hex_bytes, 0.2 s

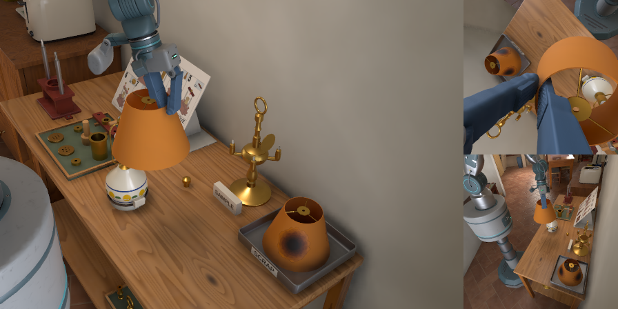R -103 554 894, 30 95 -13, -86 32 39, 5. Base. Camera 948, 4 59 80, 100 -7 0

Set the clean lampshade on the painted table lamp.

70996065A800800800FFF800800800
